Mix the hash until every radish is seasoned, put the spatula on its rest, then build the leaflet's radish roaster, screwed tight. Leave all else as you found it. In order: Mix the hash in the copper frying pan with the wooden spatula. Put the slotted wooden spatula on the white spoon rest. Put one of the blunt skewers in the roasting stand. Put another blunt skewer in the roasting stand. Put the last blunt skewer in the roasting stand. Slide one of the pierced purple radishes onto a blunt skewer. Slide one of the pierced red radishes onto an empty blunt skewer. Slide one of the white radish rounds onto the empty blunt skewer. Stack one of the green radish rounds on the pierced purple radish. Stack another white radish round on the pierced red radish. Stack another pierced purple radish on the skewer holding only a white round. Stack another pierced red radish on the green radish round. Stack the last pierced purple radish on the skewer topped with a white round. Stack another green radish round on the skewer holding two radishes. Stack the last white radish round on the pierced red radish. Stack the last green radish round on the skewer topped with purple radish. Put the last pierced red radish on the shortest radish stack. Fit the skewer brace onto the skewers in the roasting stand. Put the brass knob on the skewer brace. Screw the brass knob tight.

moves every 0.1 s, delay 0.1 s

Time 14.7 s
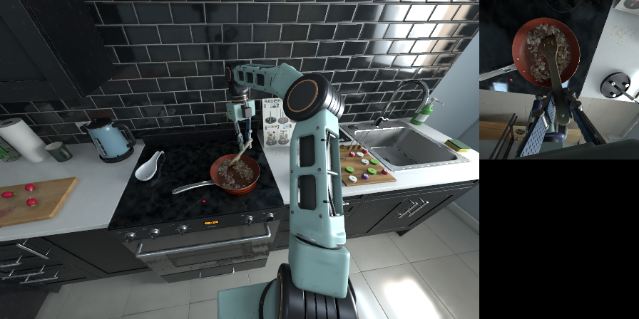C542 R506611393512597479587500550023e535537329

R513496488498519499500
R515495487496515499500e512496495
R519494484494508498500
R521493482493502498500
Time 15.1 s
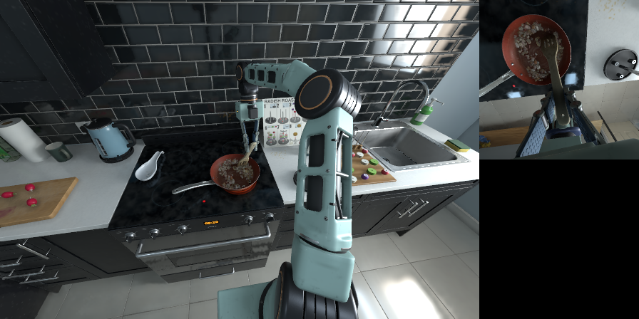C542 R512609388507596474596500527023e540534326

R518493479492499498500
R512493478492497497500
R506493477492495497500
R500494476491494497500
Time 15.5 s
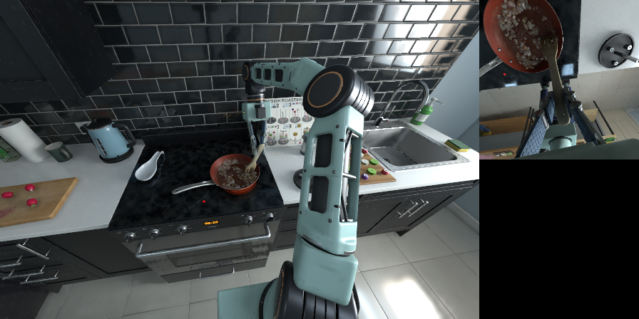C542 R518606379511593464596500529023e542532323

R493494477492492497500
R485495478492492497500
R476496478493495497500
R469497480494499498500e487503505
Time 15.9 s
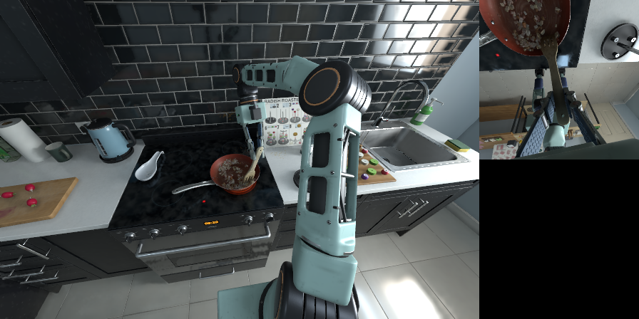C542 R514604369519588456592500539023e540530322

R461498486496506499500e486506507
R456500492498514500500e486507507
R454501495500523501500e489504505
R457501497501529501500e495500500
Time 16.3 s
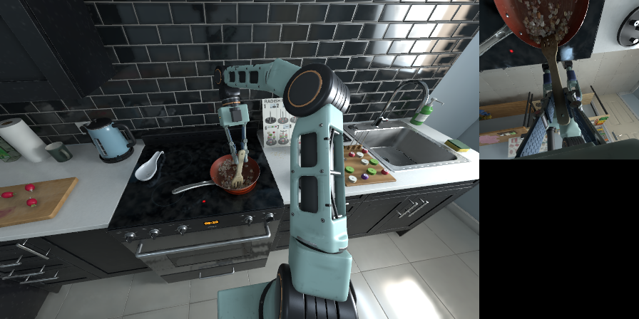C542 R497603364514585450596499526023e533531324

R463500500501533501500e500497497
R469500502501532501500e504494494
R483500502501520501500
R494499501
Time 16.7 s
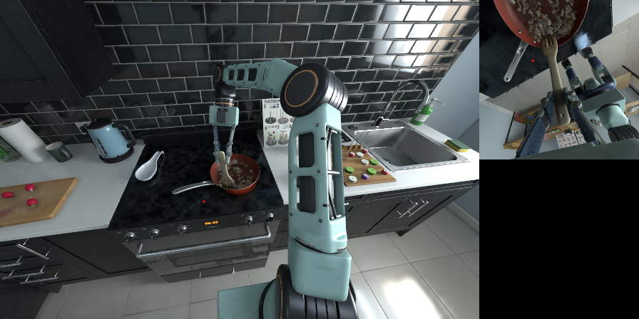C542 R482604364492586450598499482023e532531324

hold
hold
hold
hold
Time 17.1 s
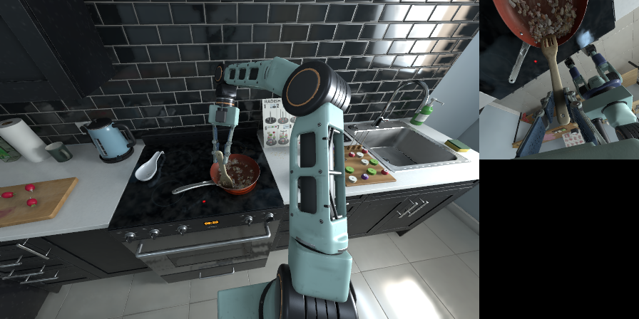C542 R481604364490586451598500480023e532530323

hold
R499502510503506500500
R499504520506512499500
R502505525507512498500
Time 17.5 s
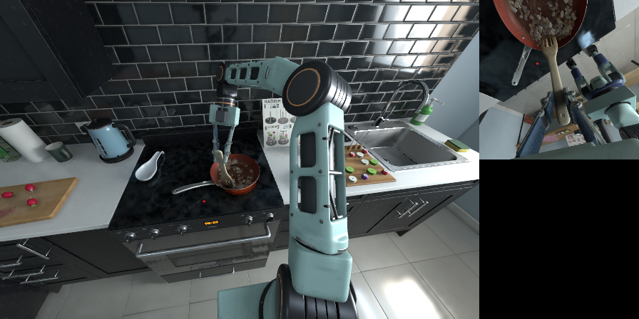C542 R481604367488588454597500474023e532530323

R504505526508509498500
R505506526508506498500
R506506526507504497500
R507506526507502497500
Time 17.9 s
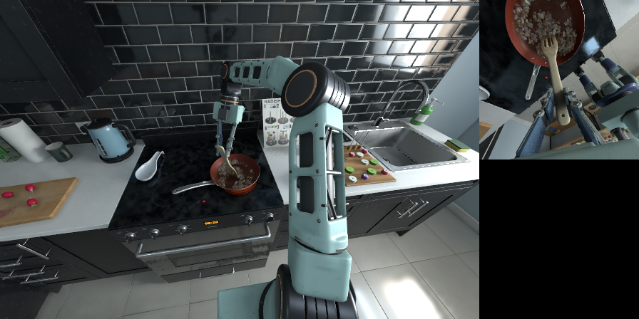C542 R483607378486593465593500462023e532530324

R506507526508501497500
R504507524508498497500
R500508521507494497500
R490506510505489498500
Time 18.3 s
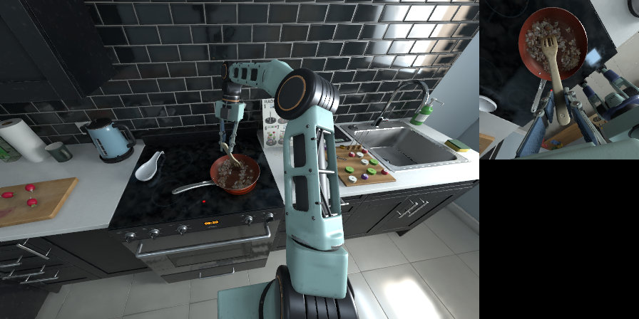C542 R485610389490596475593500463023e529533327

R484503498503484499500
R488500490501478500500
R496498486499476501500e499501501
R492495482496484501500
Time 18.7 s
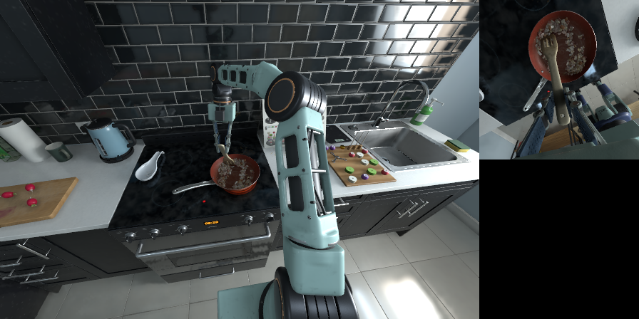C542 R481611388498597476599500490023e525535328

R484493478493494500500
R482493477492499500500
R487493476492501500500
R495492476492503501500
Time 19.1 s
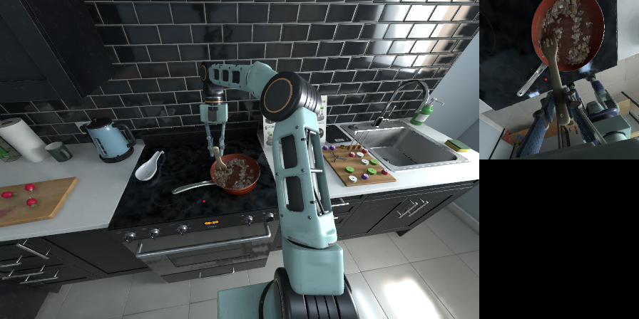C542 R475608379500594467600500499023e523535328

R501492476491505501500
R508494478491507500500
R513495480492508500500
R520495482492507501500
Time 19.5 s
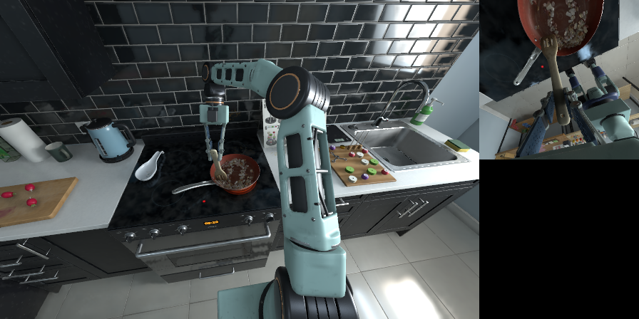C542 R476605369496590457600500491023e525532326

R528495486493505501500
R536497492494501501500e521496495
R541499498496495500500e519500498
R545500503498485499500e513503501
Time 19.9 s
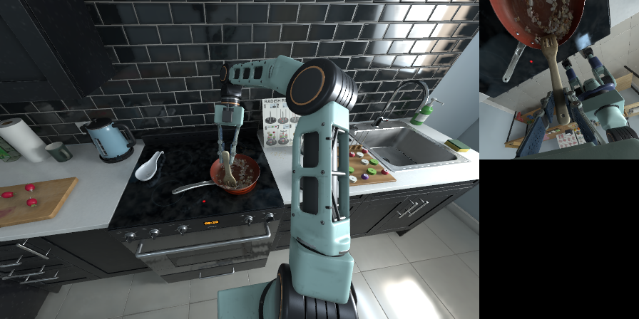C542 R489603364492586450599501486023e534529322

R546501507500476499500e508504503
R541501509502471499500e504503502
R534501510502469499500e501502501
R525501513502469499500e498502501
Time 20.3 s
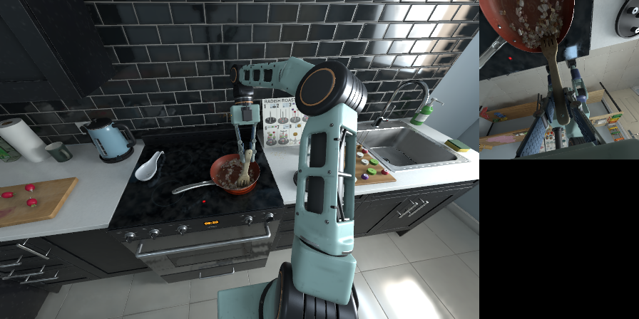C542 R508604366510586450598501522023e538530322

R515502516503472500500
R503504520505480502500
R493504523507488503500
R488505523507492504500
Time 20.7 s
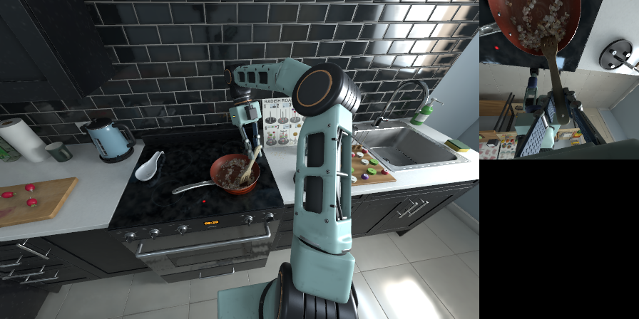C542 R513605374525589461584500554023e537531324

R486506524507494505500
R487506523506497505500
R487506523506498504500
R487507523507499504500
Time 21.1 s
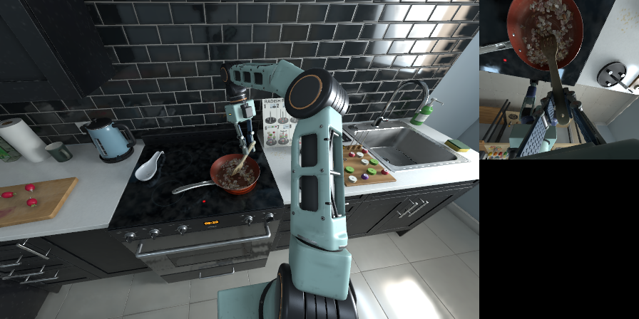C542 R507607384521593471580501560023e535534326

R489508522507501505500
R498507519506507505500
R506506514505512504500e512503501
R511503503503518502500
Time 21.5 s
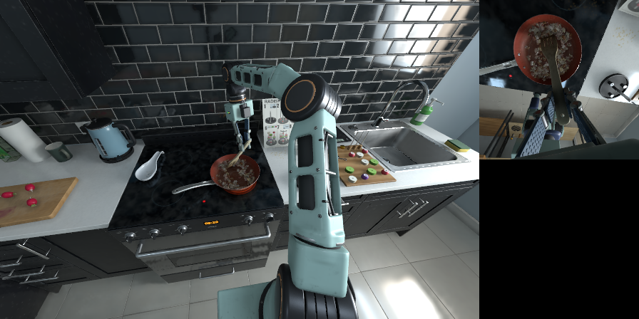C542 R505610393514597479583500555023e534537329

R513499493500521500500
R514496488498519499500
R515495486496515499500
R519494484494508498500
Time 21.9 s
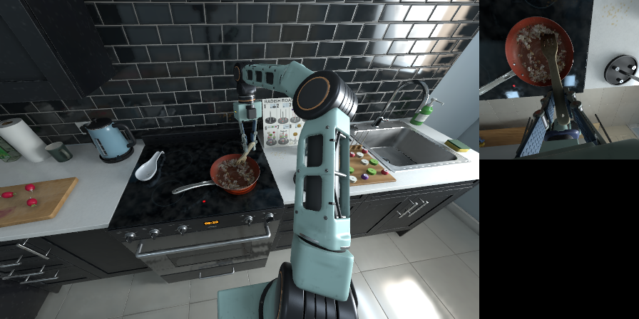C542 R510610390508597476595500530023e539535327

R521493482493502498500
R517493480492498498500
R512493478492497497500
R506493477492495497500
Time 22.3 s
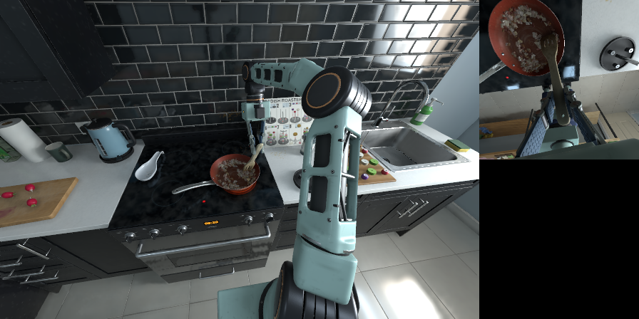C542 R518607382509594466596501528023e542532324

R500493477492494497500
R492494477492492497500e495499500
R485495477492492497500e493500501
R477496479493495497500e488500502
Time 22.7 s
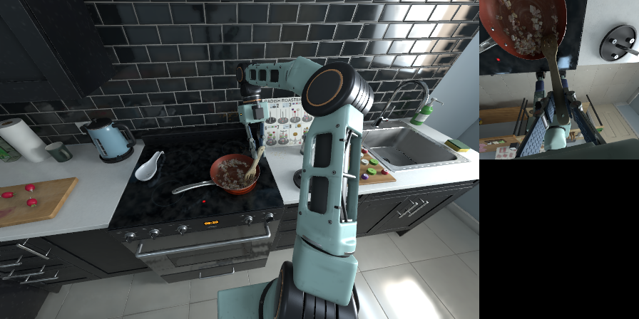C542 R516604372517589457593500537023e541530322

R469497481494499498500e485501503
R461499485496506499500e484504505
R455500491498514500500e485506506
R454501495500523501500e489504505
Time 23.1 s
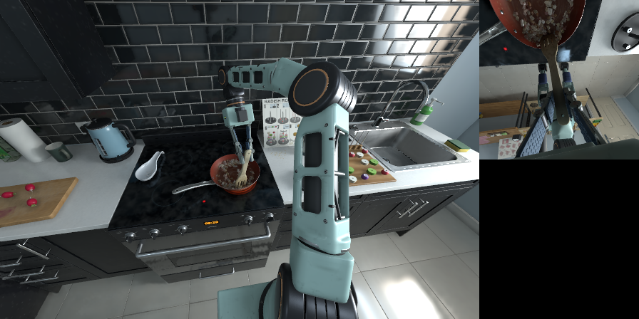C542 R502603365518585451594499534023e535530323

R458501498501529501500e495500500
R463500500501533501500e500498497
R469500502501532501500e504495494
R482500502501520501500
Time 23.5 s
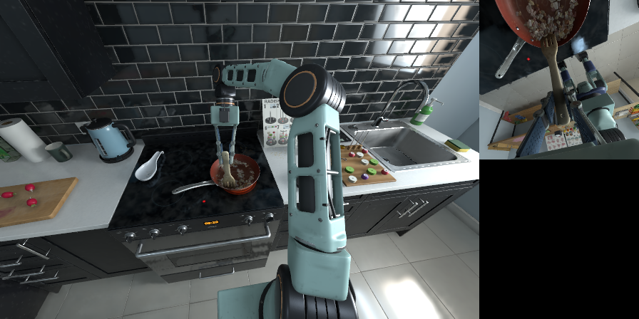C542 R484604364496586449600499491023e531531325

hold
hold
hold
hold
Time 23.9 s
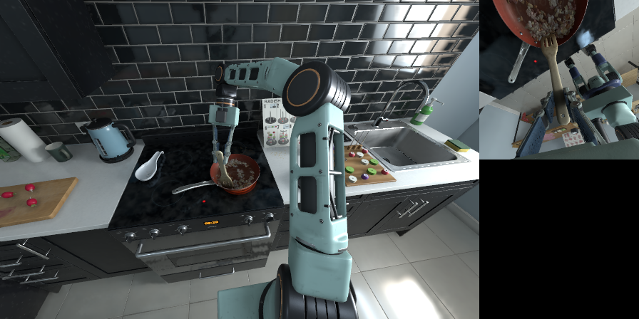C542 R481604364490586450598500480023e532530323

hold
hold
hold
hold
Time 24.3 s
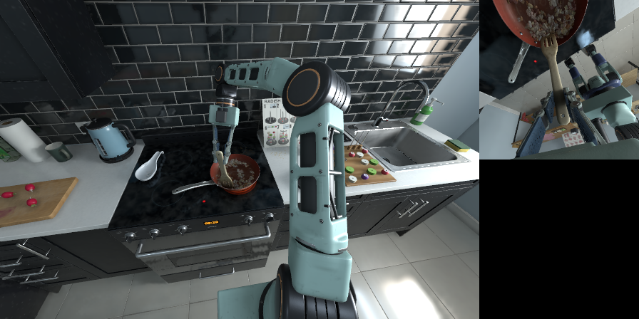C542 R481604364490586450598500480023e532530323

hold
hold
hold
hold
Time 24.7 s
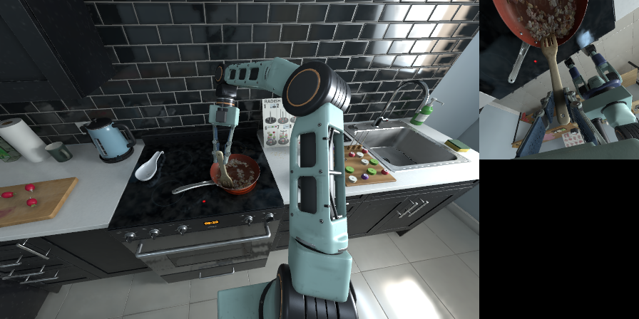C542 R481604364490586450598500480023e532530323

hold
hold
hold
hold
